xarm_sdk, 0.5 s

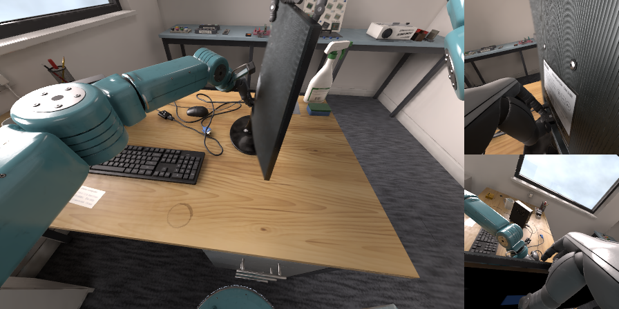R 633 -175 386, -15 19 -97, 67 74 4, 49, tips 15 3 125, 15 91 125, 7 43 74. L 724 -125 143, -3 -52 -85, -99 14 -4, 2, tips 12 -37 122, 15 -64 126, 7 -45 63. Base. Camera 221 -6 441, 65 -7 -75, -10 -99 0
right.set_servo_cartesian([632.7, -175.4, 386.3, 177.7, -13.7, 138.4])
right.set_gripper_position(432)
right.move_thumb(15.3, 3.2, 124.6)
right.move_index(15.2, 90.6, 125.3)
right.move_middle(6.9, 43.4, 73.9)
left.set_servo_cartesian([723.8, -125.0, 143.2, -177.0, -31.6, -99.5])
left.set_gripper_position(22)
left.move_thumb(11.7, -37.0, 122.0)
left.move_index(14.8, -64.3, 126.4)
left.move_middle(6.9, -44.6, 62.8)
base.move(0.0, 0.0, 0.0)

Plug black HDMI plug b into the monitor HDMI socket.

right.set_servo_cartesian([633.3, -177.3, 368.2, 180.2, -14.9, 137.9])
right.set_gripper_position(430)
right.move_thumb(16.1, 3.2, 124.4)
right.move_index(15.1, 90.5, 125.3)
right.move_middle(5.9, 44.4, 75.9)
left.set_servo_cartesian([717.0, -137.5, 140.8, -177.3, -32.1, -100.4])
left.set_gripper_position(0)
left.move_thumb(20.2, -73.7, 101.4)
left.move_index(25.5, -17.0, 98.2)
left.move_middle(6.8, -44.7, 63.4)
base.move(0.0, -0.1, 0.0)
